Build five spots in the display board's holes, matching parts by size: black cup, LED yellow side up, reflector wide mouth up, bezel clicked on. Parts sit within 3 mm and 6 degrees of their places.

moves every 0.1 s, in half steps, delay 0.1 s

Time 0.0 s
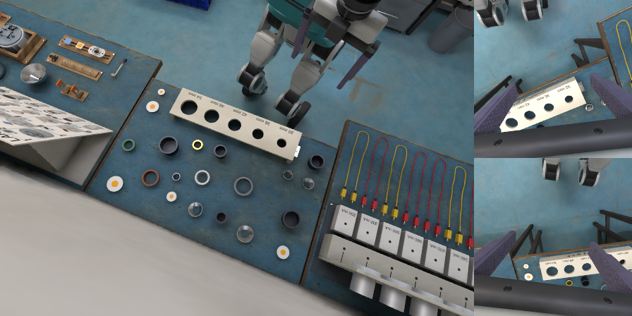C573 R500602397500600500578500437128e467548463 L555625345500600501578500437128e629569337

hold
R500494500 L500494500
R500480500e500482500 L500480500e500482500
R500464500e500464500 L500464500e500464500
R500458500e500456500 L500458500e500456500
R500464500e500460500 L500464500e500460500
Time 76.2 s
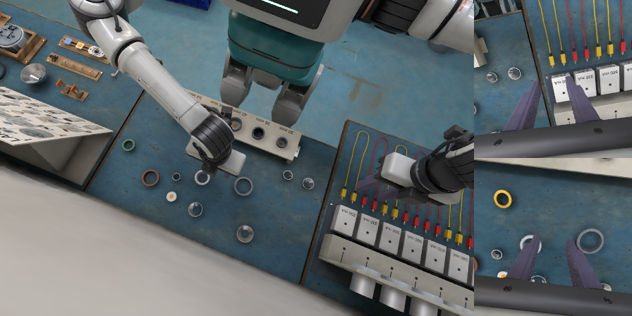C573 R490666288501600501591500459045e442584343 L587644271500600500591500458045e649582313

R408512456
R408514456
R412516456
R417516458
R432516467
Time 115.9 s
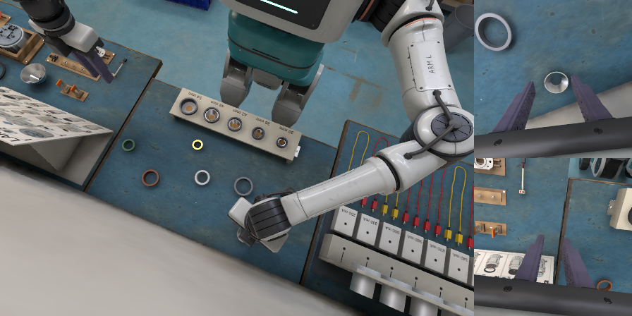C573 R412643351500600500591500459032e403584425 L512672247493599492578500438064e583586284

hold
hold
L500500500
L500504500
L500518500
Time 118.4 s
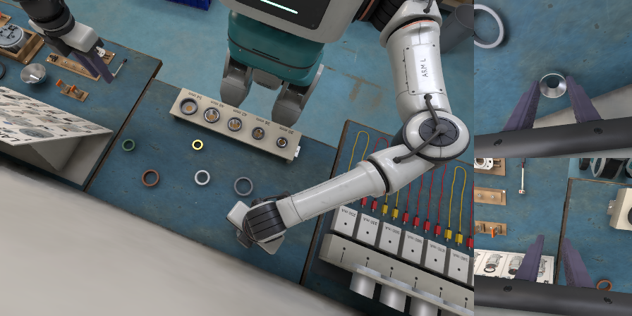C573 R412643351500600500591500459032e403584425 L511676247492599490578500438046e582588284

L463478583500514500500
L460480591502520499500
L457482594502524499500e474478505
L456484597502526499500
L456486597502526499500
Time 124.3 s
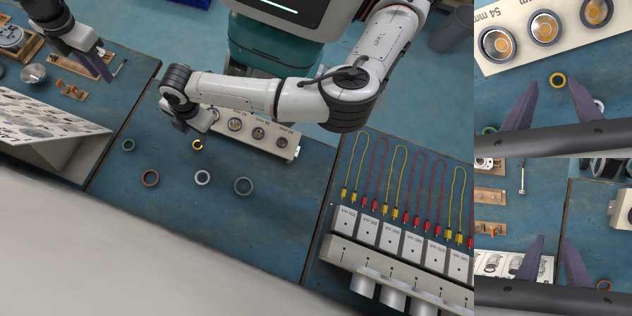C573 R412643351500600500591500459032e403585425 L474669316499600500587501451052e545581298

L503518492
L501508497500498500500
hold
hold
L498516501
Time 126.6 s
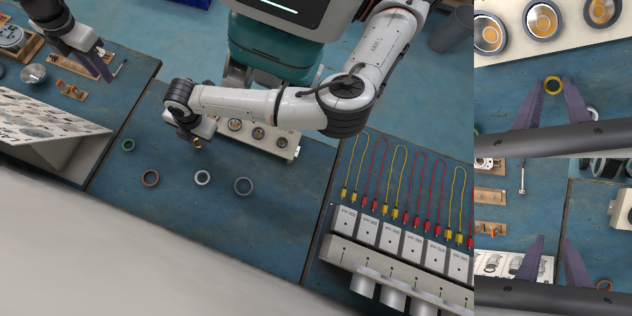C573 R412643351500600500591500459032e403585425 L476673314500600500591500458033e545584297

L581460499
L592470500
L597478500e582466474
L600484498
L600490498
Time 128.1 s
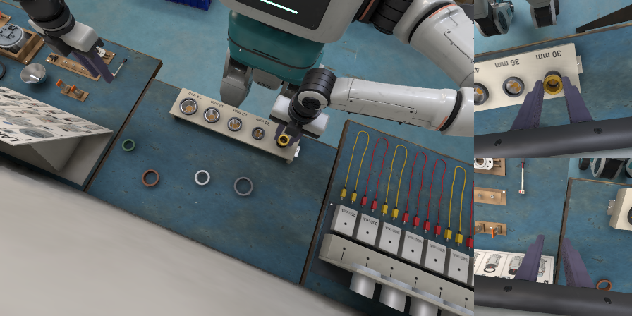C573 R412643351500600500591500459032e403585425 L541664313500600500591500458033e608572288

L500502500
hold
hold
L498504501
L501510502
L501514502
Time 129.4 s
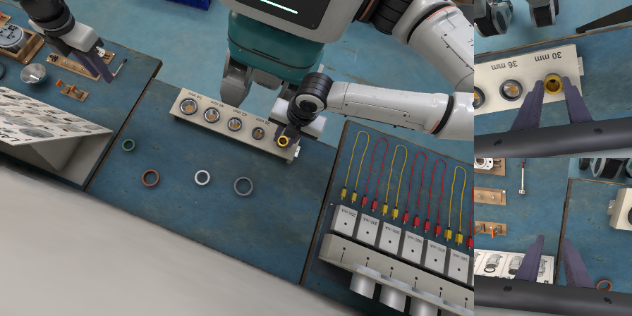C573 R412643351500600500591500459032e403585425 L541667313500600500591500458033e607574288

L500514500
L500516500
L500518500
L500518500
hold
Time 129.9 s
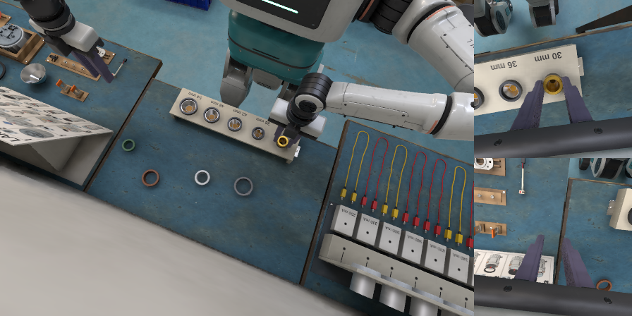C573 R412643351500600500591500459032e403585425 L541668313500600500591500459033e606574288

hold
hold
L500508500
L500500500e503490501
L500494500e501490502
L500490500
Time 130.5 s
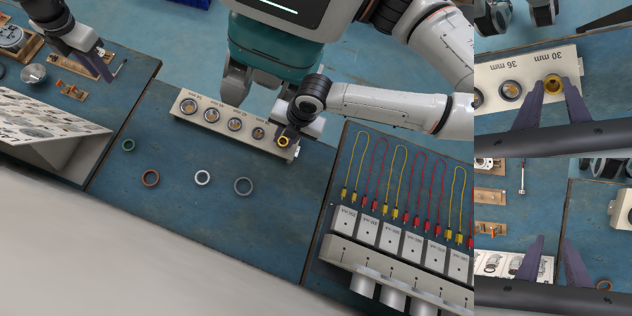C573 R412644351500600500591500459032e403585425 L541668313500600500591500459033e606574288

hold
hold
hold
L500502500
L500506500
L500506500
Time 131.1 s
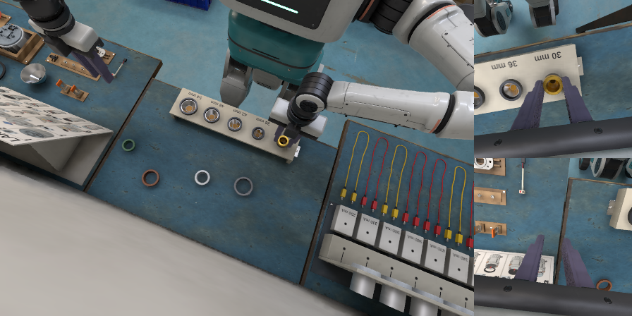C573 R412643351500600500591500459032e403584425 L541667313500600500591500458033e607573288

L500504500500500500510
hold
hold
hold
hold
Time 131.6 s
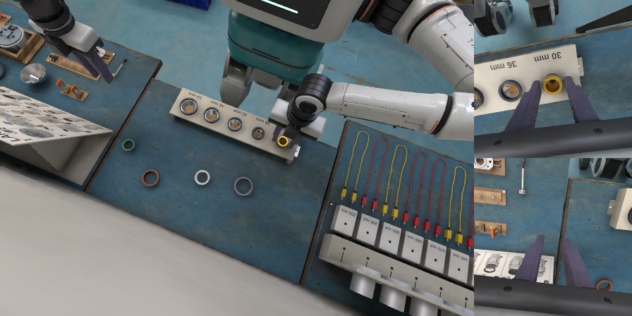C573 R412643351500600500591500459032e403584425 L541668313500600500591500459043e606574288

hold
R510500484 L504478498
R525502467500500500503 L511456491
R536516449 L534450469
R541532435500500500513 L556454448
R537546426 L569458438
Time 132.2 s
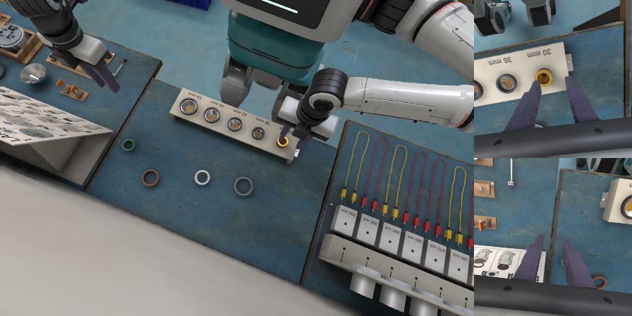C573 R418646342500600500591500459044e402582417 L546659308500600500591500458043e614571290

R529554423500500500510e505492419 L575462433e595510549
R516560425 L576468430e582512551
R506564427 L578472430
R493568431 L580474429
R483566438 L579474427
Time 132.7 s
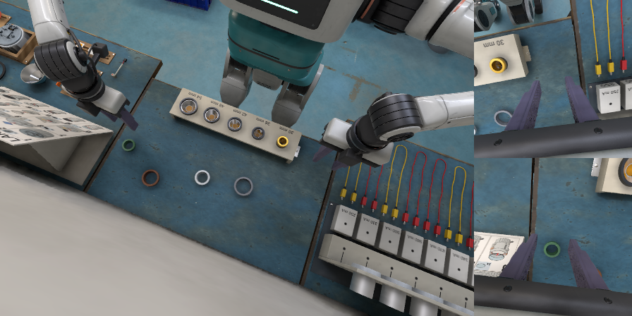C573 R423662322500600502591500459055e404582395 L567650290499600501591501458043e639575304

R481554454 L577476428
R483540473496500502503 L574478431
R490522487 L562484443
L545490460
L525494478
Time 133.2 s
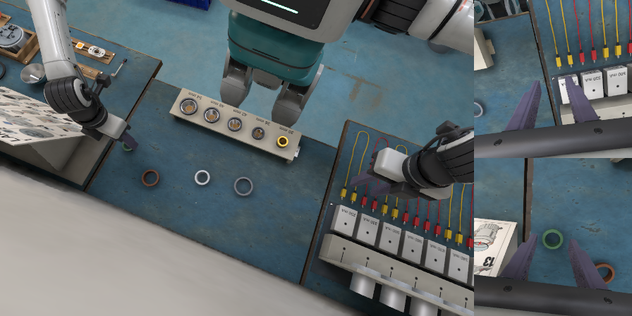C573 R420673313500600500591500459055e406587385 L585644273499600501591501458043e649581313

hold
hold
hold
hold
hold
R499516498
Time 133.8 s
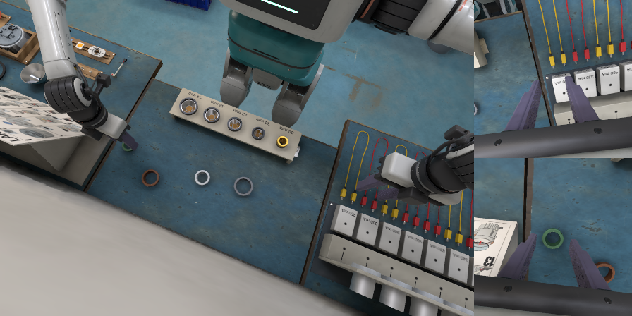C573 R420673313500600500591500459058e406587385 L588643271500600500591500458043e649582313

R499532498
R500532500
R499518498
R500508500
hold
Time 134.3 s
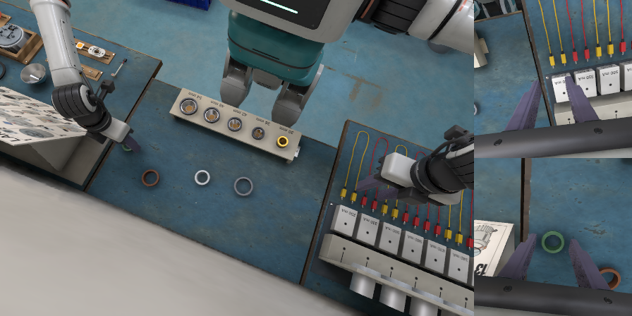C573 R419678313500600500591500459058e406590384 L587643271500600500591500458043e649582313

hold
R500500500500500500460
R500500500500500500460
R500500500500500500460
hold
R500500500500500500460
R500500500500500500490
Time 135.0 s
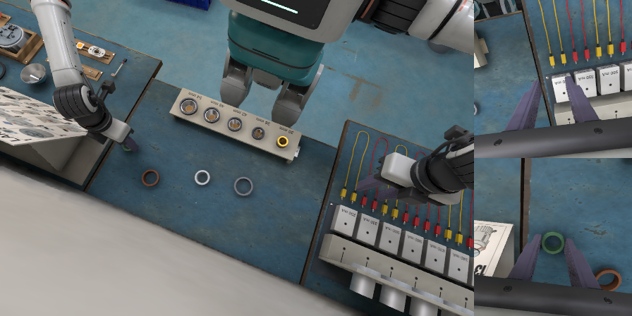C573 R419679313500600500591500459040e406590384 L587643271500600500591500458043e649582313

R500500500500500500490
R500500500500500500490
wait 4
R504482500
R516466502
R541466503
R568472504e506478489
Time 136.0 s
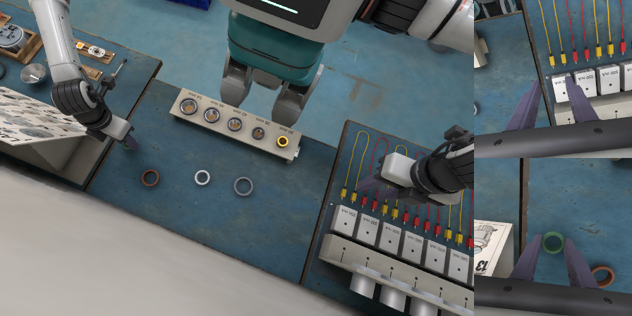C573 R422674313499600500591500459039e406588384 L587643271500600500591500458043e649582313

R586478505
R597480506
R600482507501500497500
R600482507
R600484507
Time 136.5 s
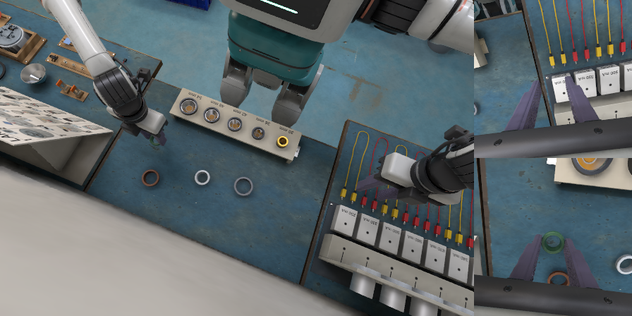C573 R447668315500600500591500459039e409584379 L587643271500600500591500458043e649582313

R602486507
R602486507e535482447
R601488509e541484444
R601488509
R600490507
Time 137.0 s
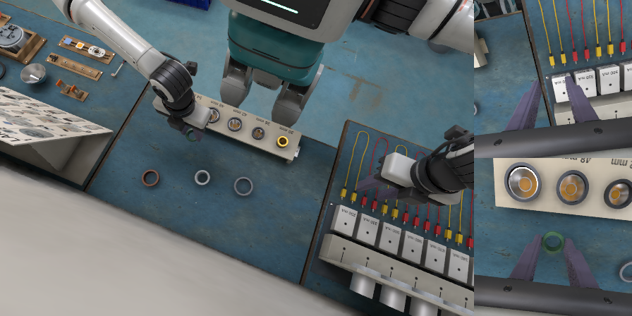C573 R475665317499600500591501459039e417580365 L587643271500600500591500458043e649582313

R602490507
R602492507
R602494507
R600494507e572490450
R598496508e572494454
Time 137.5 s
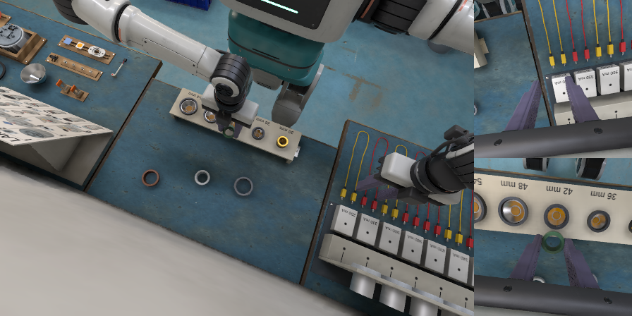C573 R502662319499600500591501459039e433579349 L587643271500600500591500458043e649582313

R593500506e570504460
R575508506e558508469
R552512503e542506481
R525510502
hold
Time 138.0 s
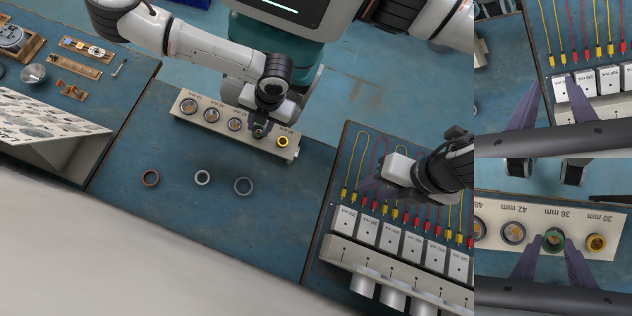C573 R522664321500600500591500459039e451579340 L588644271500600500591500458043e649582313

R500502500
hold
hold
hold
R499504498
R499508498
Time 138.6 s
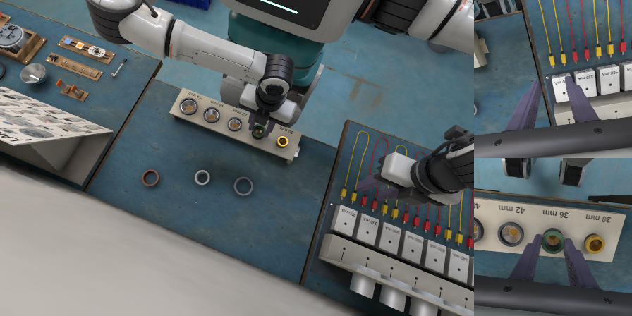C573 R522664321500600500591500459039e451580339 L587643271500600500591500458043e649582313

R500514500
R500514500
R500510500
hold
R500500500
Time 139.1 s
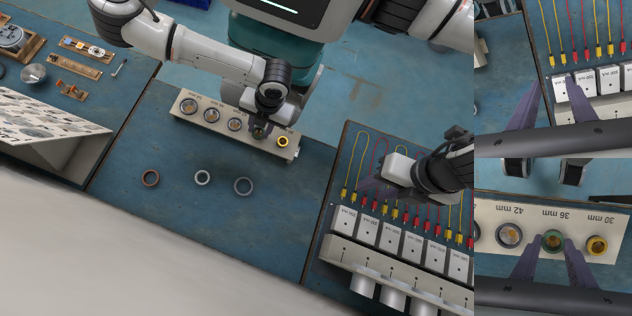C573 R522667320500600500591500459039e452581339 L587643271500600500591500458043e649582313

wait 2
R500506500
R500512500
R500514500
R500516500
R500518500
hold
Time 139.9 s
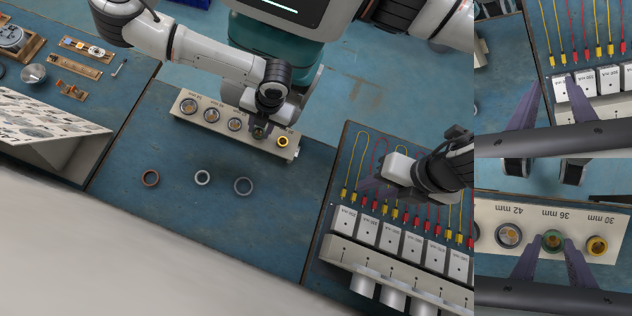C573 R522667320500600500591500459040e452582339 L587643272500600500591500458043e649582313

R500518500
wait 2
R500508500
R500500500
R500494500
R500490500
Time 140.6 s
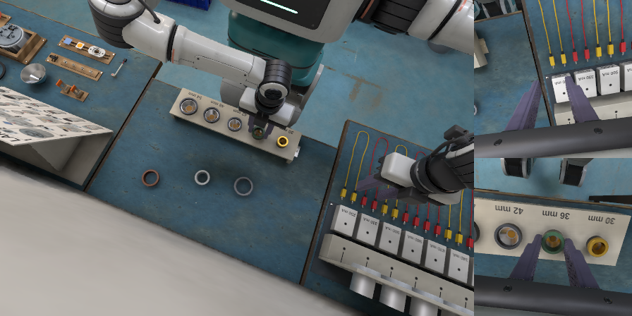C573 R522668321500600500591500459039e452582339 L587644271500600500591500458043e649582313

hold
hold
hold
R500502500
R500506500
R500506500
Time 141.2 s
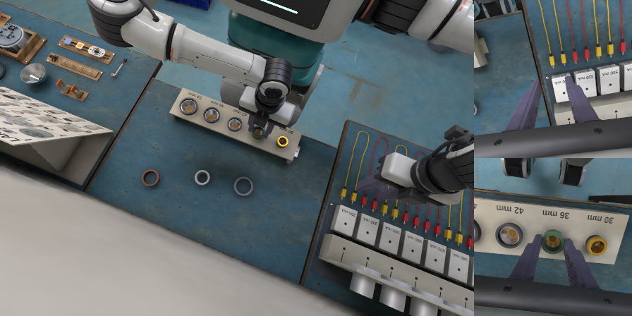C573 R522667321500600500591500459039e452581339 L587643271500600500591500458043e649582313

R500504500500500500510
hold
hold
hold
hold
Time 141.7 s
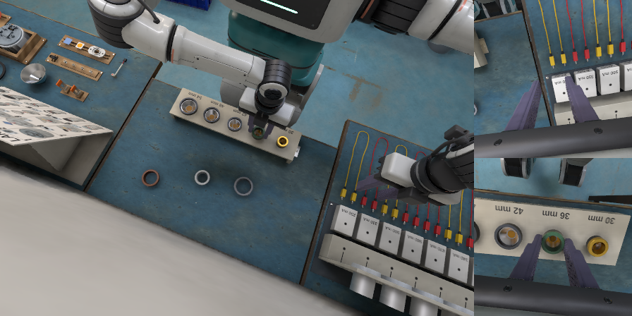C573 R522668321500600500591500459048e452582339 L587643271500600500591500458043e649582313

hold
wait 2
R498484496
R497468488
R491470465
R484482441500500500511
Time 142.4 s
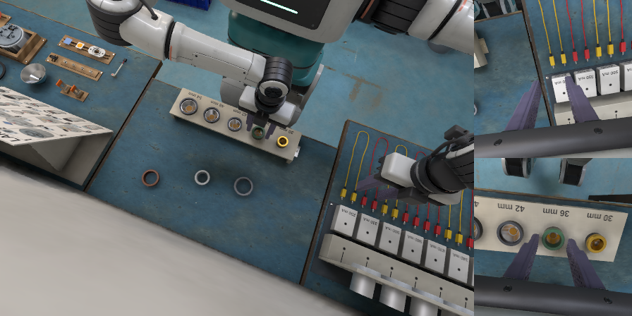C573 R522664319500600500591500459049e451580339 L587643271500600500591500458043e649582313

R478496422
R476504412500500500523
R473512407
R473518407
R474528413498500501503
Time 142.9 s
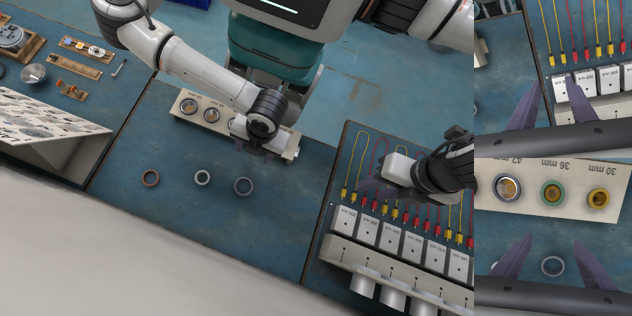C573 R516663298500600501591500459072e454583338 L587643271500600500591500458043e649582313

R478534422
R485538443
R491536467
R495522485
hold
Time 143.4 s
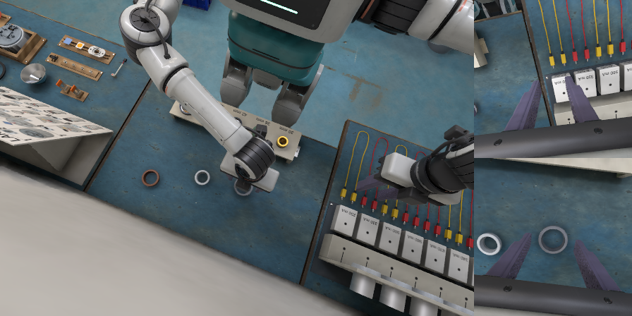C573 R511672281500600501591500459075e461591335 L587643271500600500591500458043e649582313

hold
hold
R499518498
R498534496
R499530498
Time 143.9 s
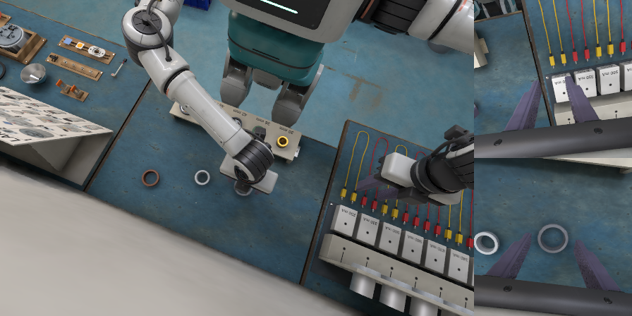C573 R511674280500600500591500459075e462592335 L587643271500600500591500458043e649582313

R500518500
L500500500
hold
R502500499
R500500500500500500460
R500500500500500500460
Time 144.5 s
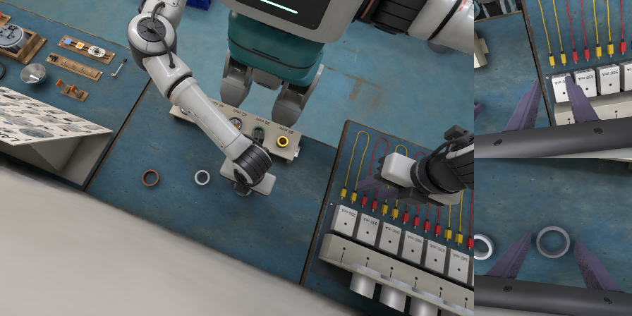C573 R511679280500600500591500459075e462595335 L587643271500600500591500458043e649582313

R500500500500500500460
R500500500500500500460
R500500500500500500490
R500500500500500500490
R500500500500500500490
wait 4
R494478507
R485456520
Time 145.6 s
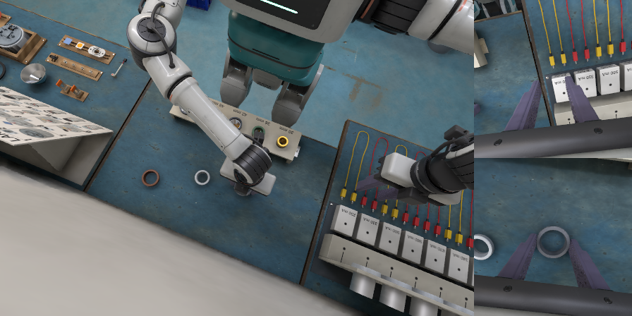C573 R511679280500600500591500459057e462595335 L587643271500600500591500458043e649582313

R468450545
R454456567
R444464580e411458540
R440472586
R439480589
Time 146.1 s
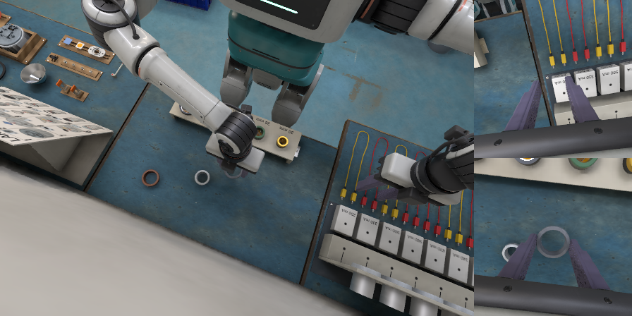C573 R501667293500600499591499459057e445585342 L587643271500600500591500458043e649582313

R437484590
R437488590
R437490590
R437494590
R437496588
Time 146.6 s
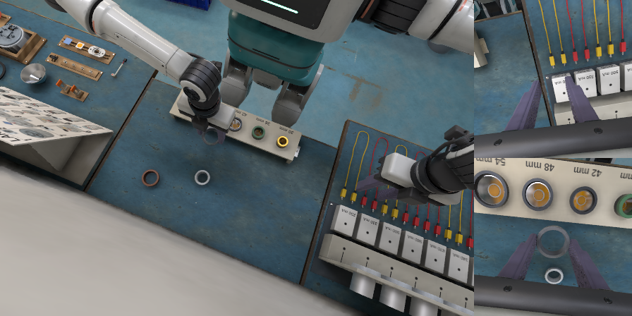C573 R485663318500600499591499459057e423580359 L587643271500600501591500458043e649582313

R438498587e446494584
R442502586e450498588
R452506568e465504573
R465512549
R482510523
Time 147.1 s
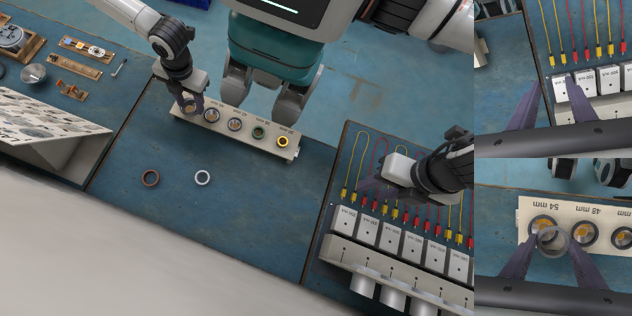C573 R469663340500600499591499459057e408579382 L587643271500600500591500458043e649582313

R494506507
hold
R500502500
hold
hold
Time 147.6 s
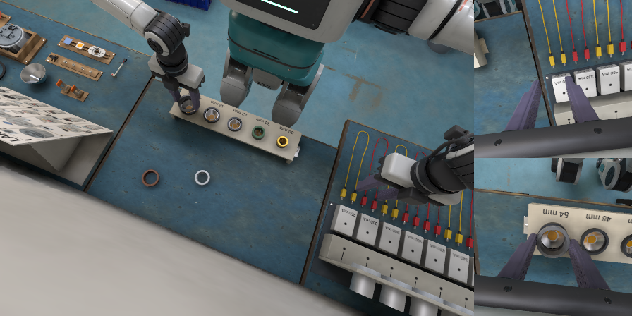C573 R467664343500600500591500459057e407580385 L587643271500600500591500458043e649582313

R500504500
R500508500
R498512501
R498514501
R500510500
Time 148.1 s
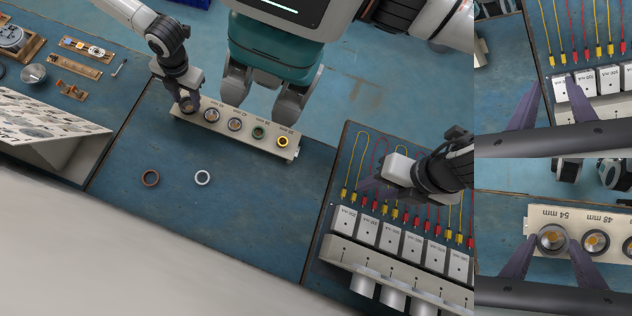C573 R467666343500600500591500459057e406581385 L587643271500600500591500458043e649582313

hold
hold
R500506500
R500512500
R500514500
R500516500
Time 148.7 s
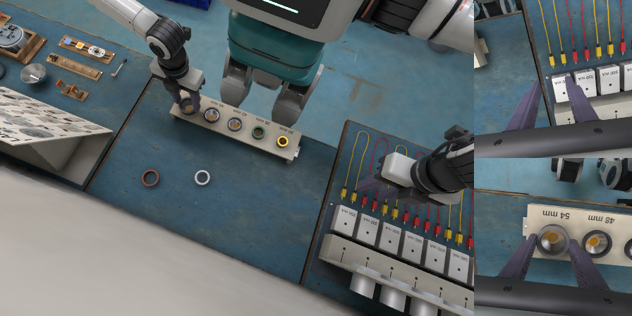C573 R467667343500600500591500459057e406582385 L588643271500600500591500458043e649582313

R500518500
R500520500
hold
L499500498
hold
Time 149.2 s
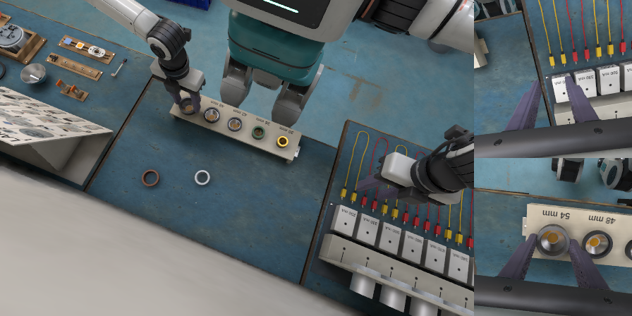C573 R467668343500600500591500459057e407582384 L588643272500600500591500458043e649582313

hold
R500506500
R500500500
R500494500
R500490500
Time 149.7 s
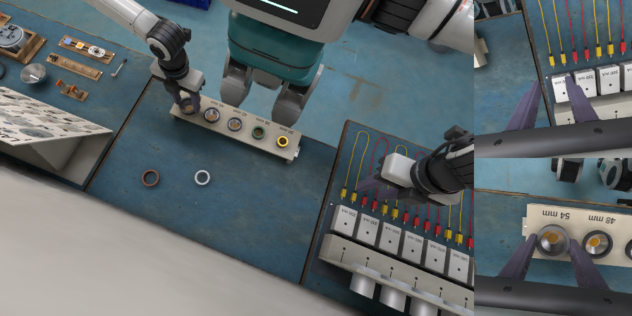C573 R467668343500600500591500459057e406583384 L587644271500600500591500458043e649582313

hold
hold
hold
R500492500
R500488500
R500490500
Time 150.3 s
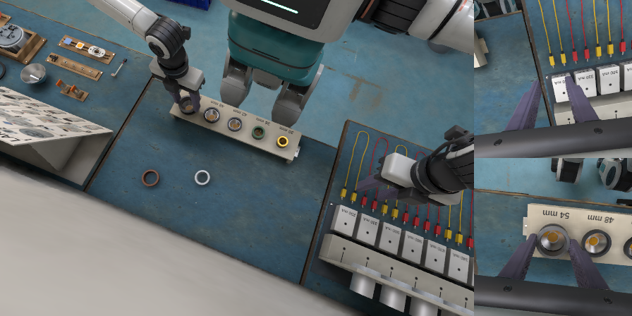C573 R467666343500600500591500459057e406582385 L587643271500600500591500458043e649582313

hold
hold
hold
R500504500
R500510500
R500514500
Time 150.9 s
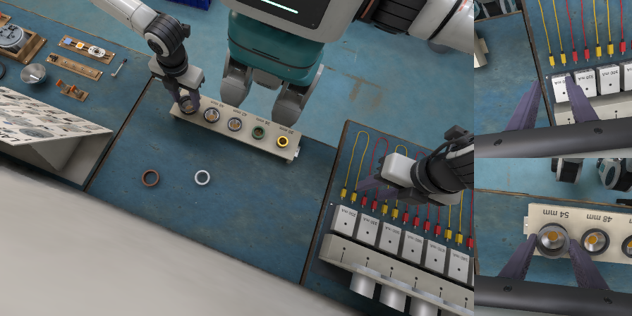C573 R467665343500600500591500459057e406581385 L587643271500600500591500458043e649582313

R500514500
R500510500
hold
hold
hold
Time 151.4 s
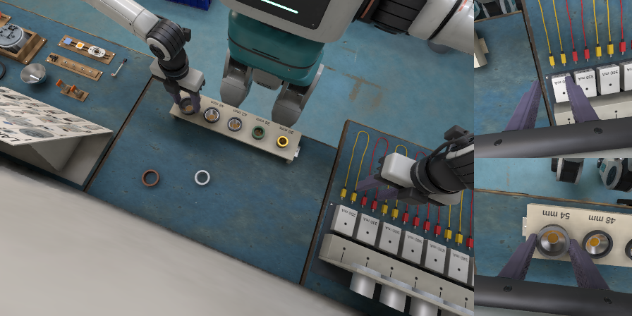C573 R467668343500600500591500459057e406583384 L587643271500600500591500458043e649582313

R500500500500500500510
hold
hold
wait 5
R500488500
R500478500500500500480
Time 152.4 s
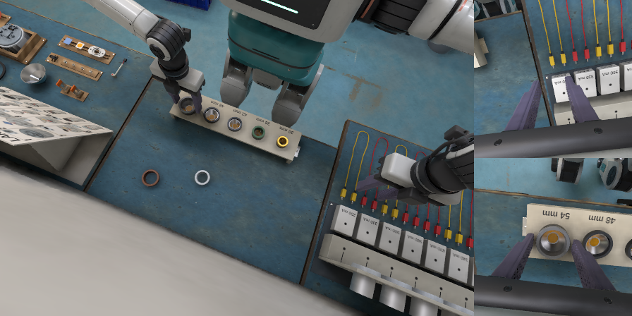C573 R467668343500600500591500459067e406583384 L587643271500600500591500458043e649582313

R500482500
hold
hold
R500502500
R500510500
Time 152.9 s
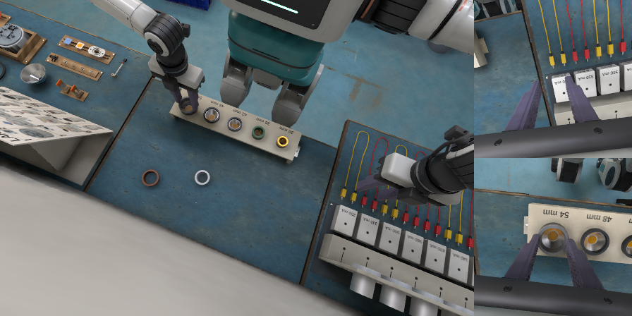C573 R467665343500600500591500459047e406581385 L587643271500600500591500458043e649582313

R500520500e502500495
R500524500e500504496
R500526500
R500528500
hold
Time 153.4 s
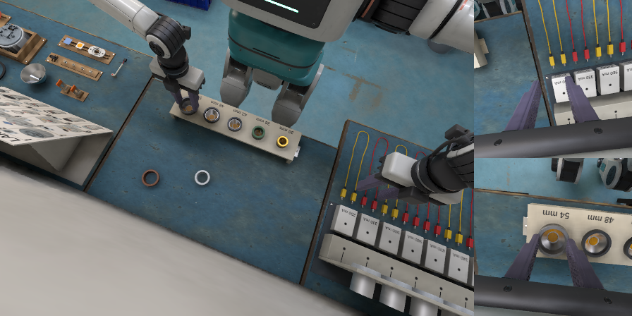C573 R467666343500600500591500459047e407581385 L588643272500600500591500458043e649582313

hold
hold
R500510500
R500496500502500499520
R500492500
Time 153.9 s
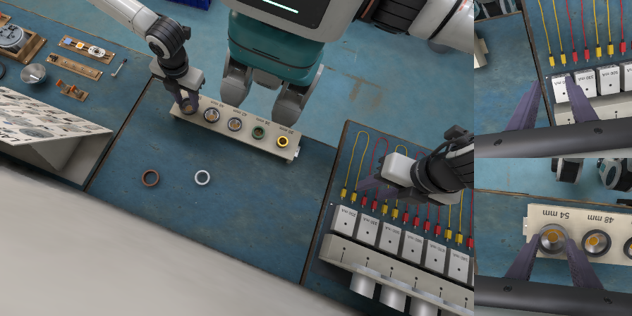C573 R467666343500600500591500459047e407582385 L588644271500600500591500458043e649582313

hold
hold
hold
hold
hold
R500506500
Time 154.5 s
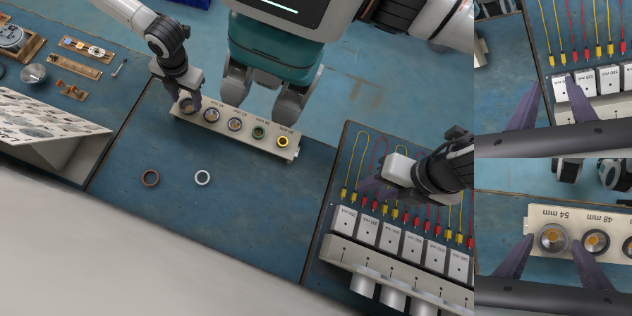C573 R467665343500600500591500459067e407581385 L587643271500600500591500458043e649582313

R500512500
R500512500
R500508500
hold
R500502500
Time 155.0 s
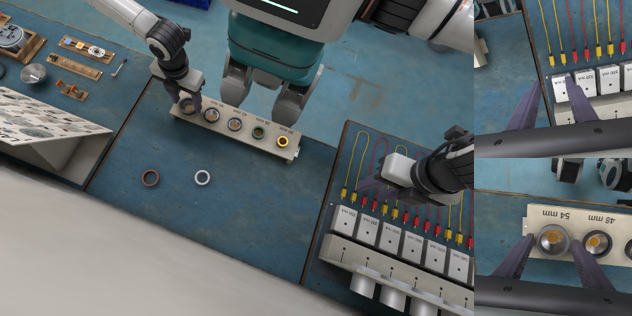C573 R467668343500600500591500459067e407582384 L587643271500600500591500458043e649582313

R500502500500500500485
hold
R500500500
hold
hold
hold
hold
R500500500500500500493
R500500500500500500504
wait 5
R500494500
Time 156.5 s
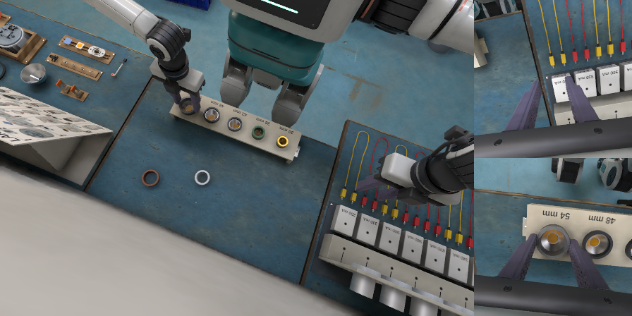C573 R467668343500600501591500459057e407582384 L587643271500600500591500458043e649582313

R500490500
hold
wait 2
R500502500
R500506500
R500506500
